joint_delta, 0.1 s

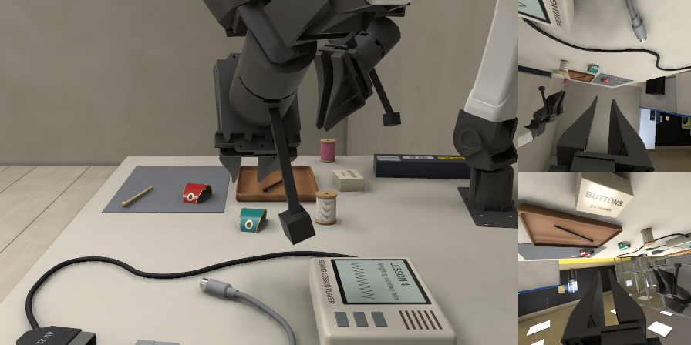R joints -39 -12 126 59 35 -83, 314 -358 110, 57 60 -57, -73 68 -2, 15. L joints 30 -2 121 12 59 -26, 373 34 125, 30 -78 -55, 94 34 3, 24. Camera 259 672 297, 15 -96 -25, -99 -16 0

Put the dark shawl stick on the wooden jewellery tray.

done
